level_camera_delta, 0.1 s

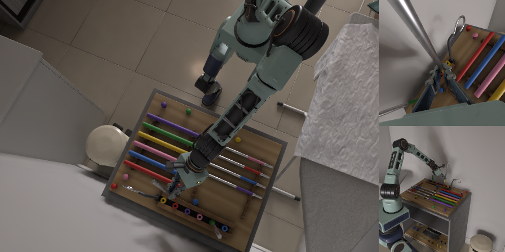R -68 931 -24, -44 76 -47, -47 25 84, 10. Base. Camera 1100, -1 97 22, 100 1 0

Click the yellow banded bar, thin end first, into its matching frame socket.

R481503497495492525490 B500500500
